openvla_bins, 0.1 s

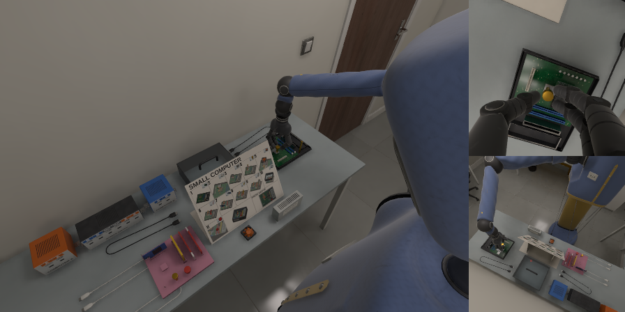R 237 -58 1372, 3 67 74, -79 -44 43, 22, tips 0 -23 176, 15 21 177, -15 21 178. Base. Camera 1065, -3 -67 -74

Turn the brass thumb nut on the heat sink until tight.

128 128 128 128 103 100 38 128 128 128 128 128 128 128 128 128 128 128 128
